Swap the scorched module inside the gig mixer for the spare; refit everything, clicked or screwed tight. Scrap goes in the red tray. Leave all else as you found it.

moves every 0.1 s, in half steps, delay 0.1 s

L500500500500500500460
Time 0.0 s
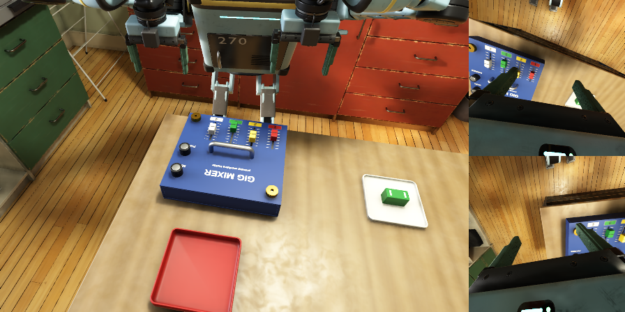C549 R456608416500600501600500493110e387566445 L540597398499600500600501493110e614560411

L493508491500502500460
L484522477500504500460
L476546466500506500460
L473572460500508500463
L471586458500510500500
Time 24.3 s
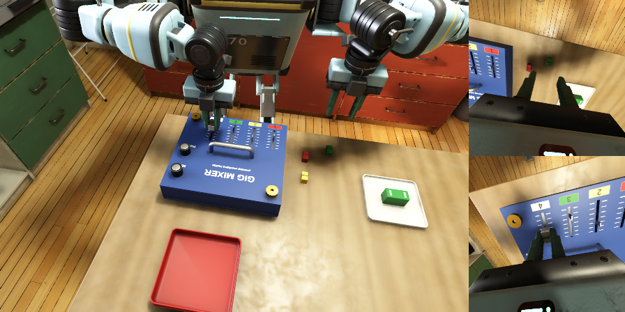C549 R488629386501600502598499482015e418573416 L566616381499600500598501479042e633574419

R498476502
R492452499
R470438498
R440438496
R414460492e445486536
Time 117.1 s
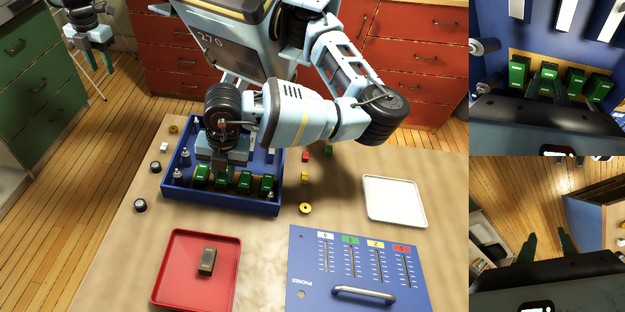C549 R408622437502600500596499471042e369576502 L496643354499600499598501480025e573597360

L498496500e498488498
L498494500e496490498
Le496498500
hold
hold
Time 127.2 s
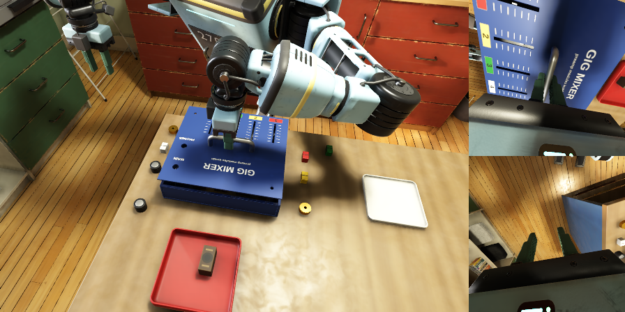C549 R408622437502600500596499471042e369575502 L499626367501600504480504402011e574589360

L500506500
L500506500
L500508500
L500508502
L500506500
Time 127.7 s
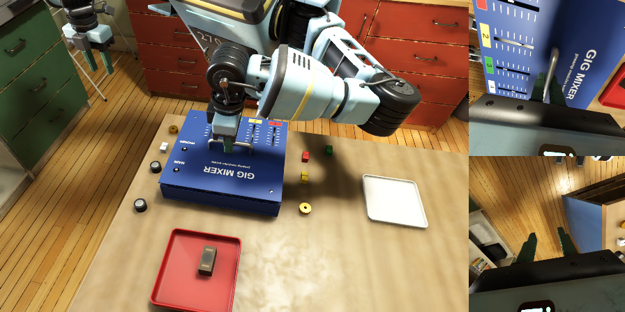C549 R408622437502600500596499471042e369575502 L500629367501600504480504402011e574590360

L500506500
L500506500
L500508500
hold
hold
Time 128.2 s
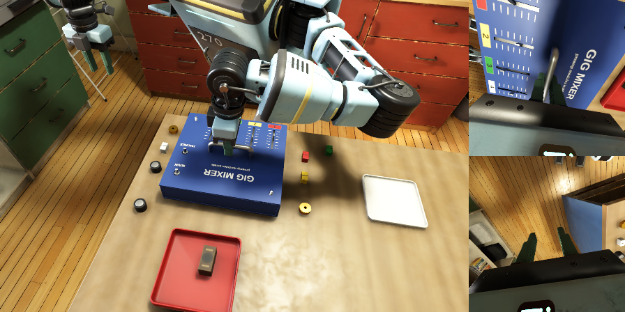C549 R408622437502600500596499471042e369575502 L500632367501600504480504402011e575591360

L500504502500500500531
hold
hold
hold
hold
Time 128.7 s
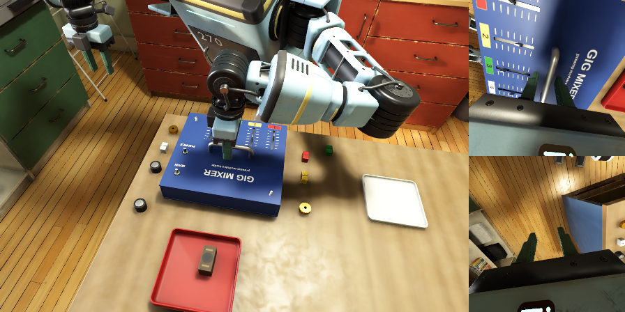C549 R408622437502600500596499471042e369575502 L499632367501600504480504402042e575591360

hold
L500496498
L500478498
L500460500
L500452502
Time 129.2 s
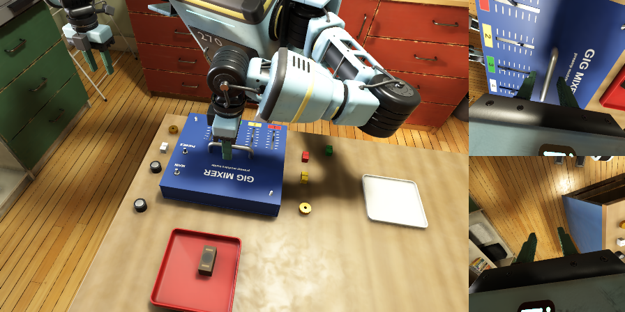C549 R408622437502600500596499471042e369575502 L499629367501600504480504402042e575590360

L500456502
L500474500
hold
hold
hold
B499500503
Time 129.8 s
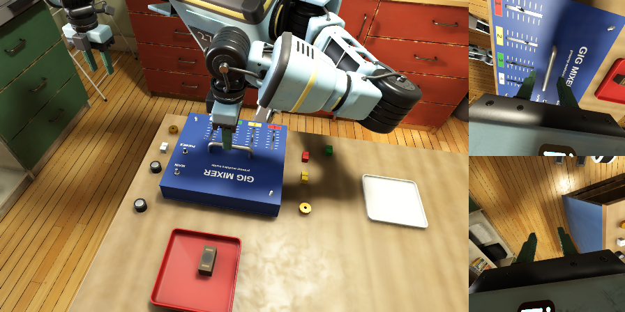C549 R408622437502600500596499471042e369575502 L499622367501600504480504402042e573587360

B498500513
B496500527
B494500541
B492500553
B490500562
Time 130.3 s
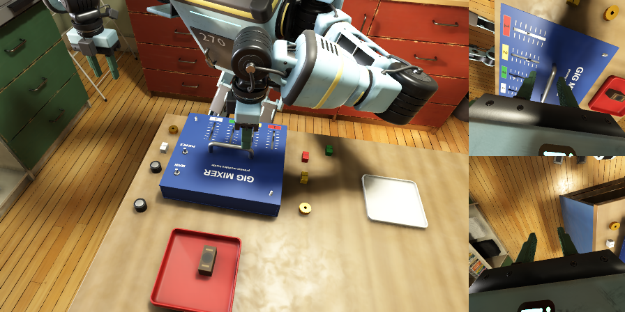C549 R417622427502600500598498483042e370575487 L516622368501600504492504400042e590587370

B489500569
B489499573
B489499575
B489500572
B489500567
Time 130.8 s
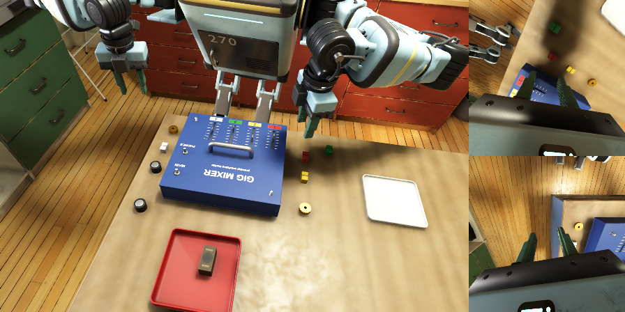C549 R441622409501600501600499510042e380575455 L552622379499600504519504402042e623587401

B491500559
B492500549
B494500537
B496500524
hold
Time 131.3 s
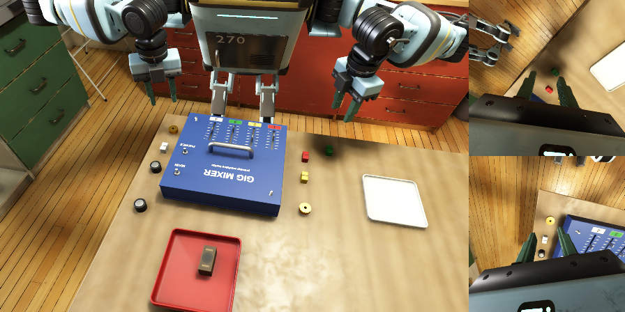C549 R458622402501600501596499526042e390575436 L573622391499600504535504406042e639587424

hold
hold
hold
hold
E499500
E483499
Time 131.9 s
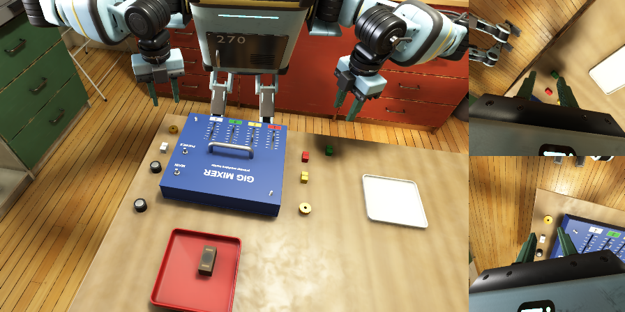C549 R458622402501600501596499526042e390575436 L573622391499600504535504406042e639587424

E454496
E418493
E390490
E375488
E376488
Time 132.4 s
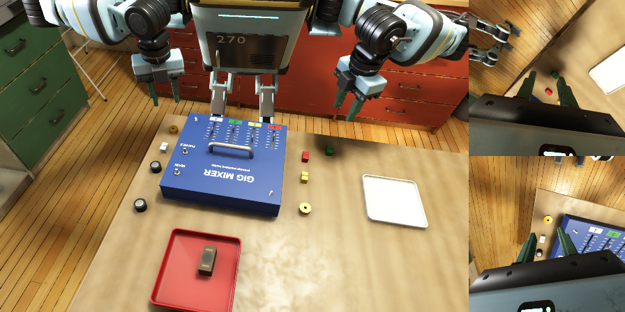C549 R458622402501600501596499526042e390575436 L573622391499600504535504406042e639587424

E395490
E428493
hold
hold
hold
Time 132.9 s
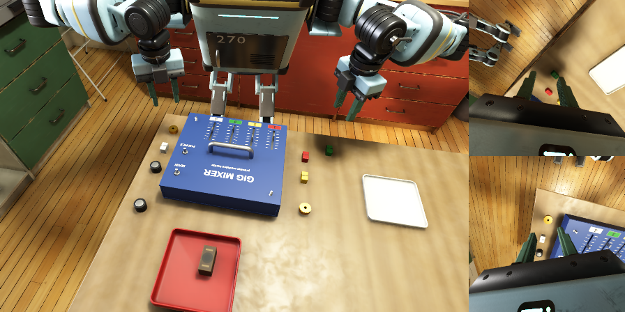C549 R458622402501600501596499526042e390575436 L573622391499600504535504406042e639587424

hold
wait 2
L498500498500498500500
R500504500500498500500 L491502483500492500500
R502510500500496500500 L481504464500484500500
R502514500500494500500 L470510446500474500500
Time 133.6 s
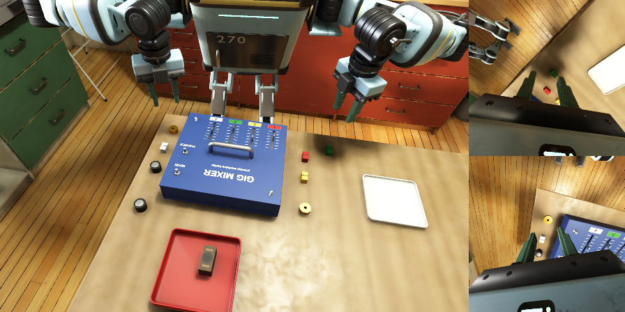C549 R458622402501600501596499527042e390575436 L572622388499600504539504408042e638587423

R500518500500492500500 L464516433498466498500
R500524500500490500500 L461524427498462498500
R502526500500488500500 L461528427498462500500
R502528500500486500500 L461532427498462500500
R502532500500484500500 L461534429498462498500e444506466
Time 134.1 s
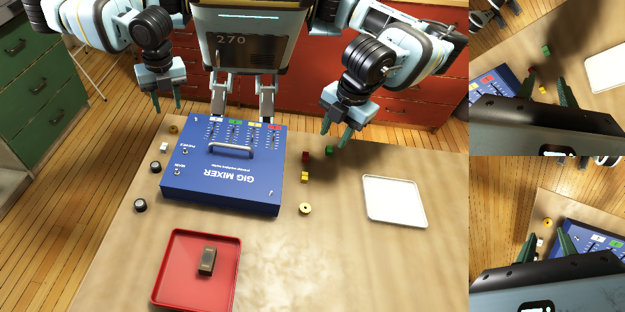C549 R459628402501600501593499536042e390578436 L562628370498600503566503425042e626589413

R502532500500484498500 L461536429498462498500e443504468
R502532500498486498500 L461534429496462499500
R500530500500488500500 L461532427498460498500
R500526500500488500500 L461528427498460500500
R502522498500490500500 L461524427498462500500
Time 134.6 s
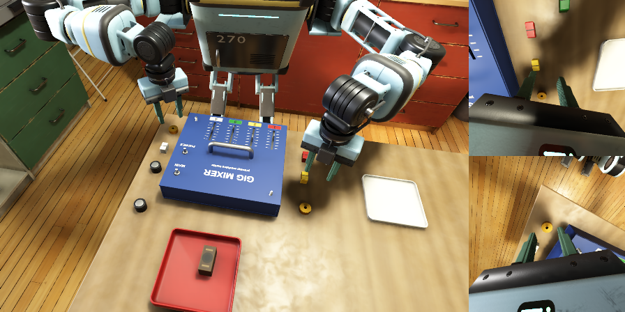C549 R459637402501600501588498548042e390582435 L551637351499600502589501454042e609591404

R502518500500492500500 L463520429498464498500
R502514500500494500500 L469512442498472498500
R500508500500496500500 L478506459498480498500
R500504500 L489500477498490500500
L497498492498496500500
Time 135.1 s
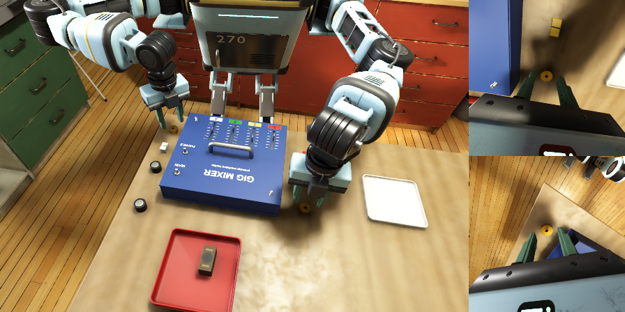C549 R459640402501600501585498553042e390585435 L543641336500600501598500479042e589592399

hold
L500500500
hold
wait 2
R502514498498498500500 L500516500
R502530498 L502530498
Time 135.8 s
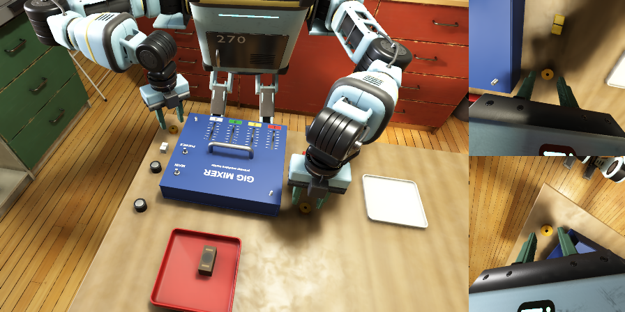C549 R459641402501600501585498553042e390585435 L543641336500600500598500479042e588592398

R500536500 L502536498
R500530500 L500530500
R500516500 L500518502
R500506500 L500506500
hold
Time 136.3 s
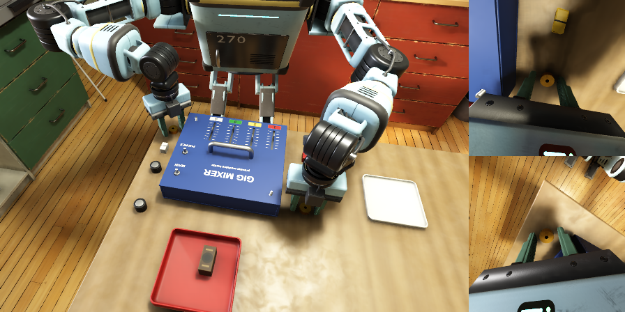C549 R460648401501600500584499554042e391588434 L543648336500600500598500479042e588596399

hold
R500500500500500500460 L500500500500500500460
R500500500500500500460 L500500500500500500460
R500500500500500500466 L500500500500500500467
hold
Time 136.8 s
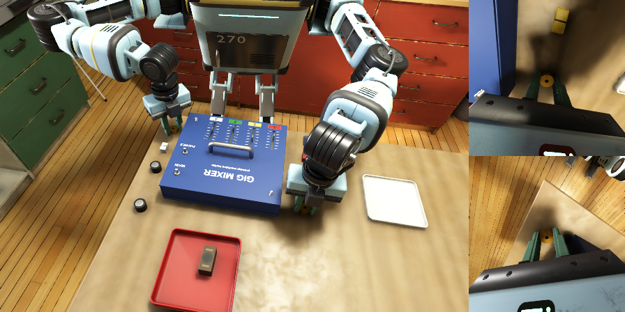C549 R460648401501600500584499554025e390588434 L543648336500600500598500479025e588596399

R500496500 L500496500
R500478500500504500500e500482500 L500480500500498500500e499482496
R500454500500506500500 L498458500500494500500
R504426499500510500500 L494432501500486500500
R510408499502512500500 L486416502502482500500
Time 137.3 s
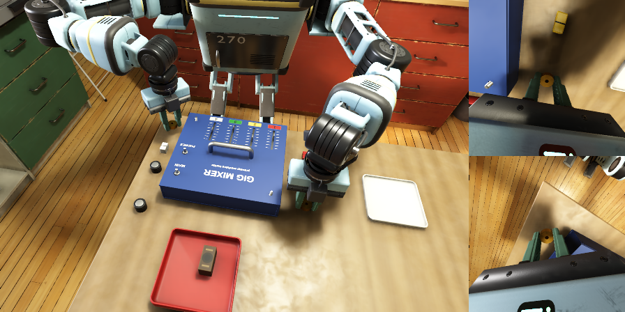C549 R460641401501600500586499551025e390585435 L543642335500600500598500483024e588592398

R521402495502514500500 L470414502502480500500
R537412492500514500500 L452424505500478500500
R555446492500514500500e545458465 L434448506500478500500
R565480490502512500500 L424472505500480500500
R557506489502510500500 L432494506500484498500
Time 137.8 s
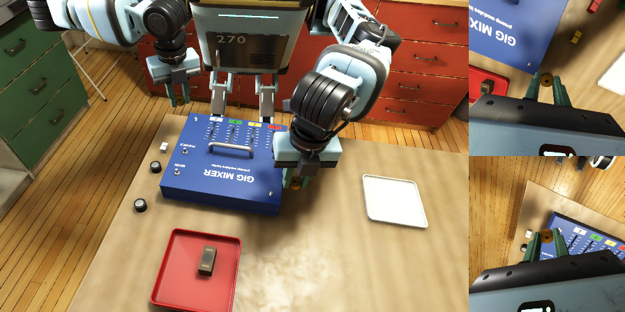C549 R470621400501600501592499540025e397574429 L531623337500600501600500502024e577582398

R541520492500506498500 L454506503500490498500
R524516496 L478506501
R508506499 L492502501
hold
hold
hold
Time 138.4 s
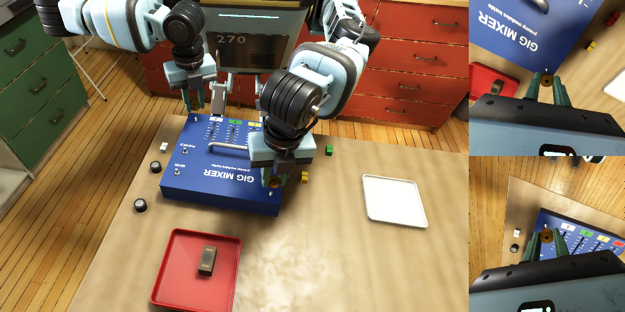C549 R477623398502600501593498536025e405574423 L522624337501600501600499508024e566581399

L502500500500498500500
hold
hold
hold
R500520500501488504500 L500520502500486502500
R502542500503474506500 L502540502498472502500
